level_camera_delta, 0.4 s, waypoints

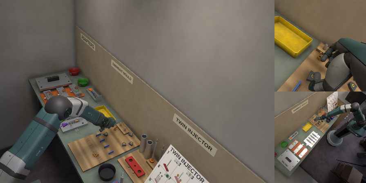R -80 1001 1010, -19 96 21, 74 0 67, 19, tips 17 23 106, 17 70 107, 6 44 74. Base. Camera 1069, 7 57 82, 99 -12 0

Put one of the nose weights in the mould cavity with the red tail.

R499552498498496498501t500500500i500500500m500500500 B500500500
